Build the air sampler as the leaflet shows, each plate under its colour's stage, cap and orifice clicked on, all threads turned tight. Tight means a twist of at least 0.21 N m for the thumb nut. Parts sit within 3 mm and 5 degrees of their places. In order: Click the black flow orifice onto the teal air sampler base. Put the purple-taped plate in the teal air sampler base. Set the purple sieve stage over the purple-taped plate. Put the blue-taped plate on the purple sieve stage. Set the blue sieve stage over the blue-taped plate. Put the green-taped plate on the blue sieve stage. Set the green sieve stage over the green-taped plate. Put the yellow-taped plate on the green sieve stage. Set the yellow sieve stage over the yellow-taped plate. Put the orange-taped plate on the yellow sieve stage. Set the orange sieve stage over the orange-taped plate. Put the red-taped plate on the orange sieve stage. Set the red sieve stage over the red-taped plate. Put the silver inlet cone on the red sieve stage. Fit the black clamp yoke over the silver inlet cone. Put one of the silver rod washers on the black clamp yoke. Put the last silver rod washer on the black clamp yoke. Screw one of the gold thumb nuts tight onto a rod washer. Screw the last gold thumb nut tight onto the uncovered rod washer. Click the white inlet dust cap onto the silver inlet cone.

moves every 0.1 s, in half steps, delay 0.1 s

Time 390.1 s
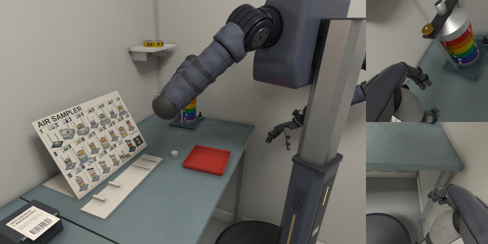C524 R618647519475593472441508580096t515488623i521606624m504606625r487607622l472604602e699553480 L496596524500600501557501418043t515482624i523424625m507424625r490459566l479461559e486564427

L485572417499482498500
L483570419499482498500
L485570420500482500500
L485570420500482500500
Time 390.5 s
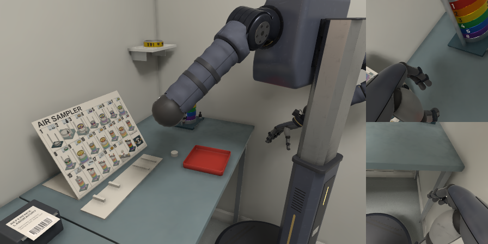C524 R618647519475593472441508580096t515488623i521606624m504606625r487607622l472604602e699553480 L493611506500600500567500426043t515482624i523424625m507424625r490459566l479461559e489560408

L485568420500484500500
L484564426498484501500
L489550442498486501500
L493534459500490500500
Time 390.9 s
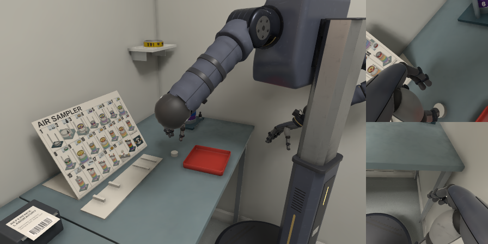C524 R618647519475593472441508580096t515488623i521606624m504606625r487607622l472604602e699553480 L489625490500600500575500434043t515482624i523424625m507424625r490459566l479461559e493556397

L495518478
L498506494e494494499
hold
hold
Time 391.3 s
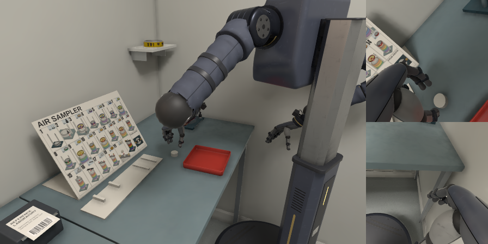C524 R618647519475593472441508580096t515488623i521606624m504606625r487607622l472604602e699553480 L489627488500600500577500436043t515482624i523424625m507424625r490459566l479461559e493554395

L498520501
L498538501
L500542503
L498538501
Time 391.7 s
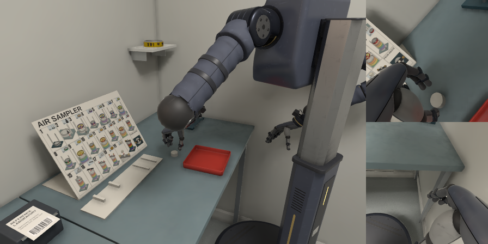C524 R618647519475593472441508580096t515488623i521606624m504606625r487607622l472604602e699553480 L488633488500600500577500436043t515482624i523424625m507424625r490459566l479461559e495557396

L500534500
L500528500
L500518500
L500506500
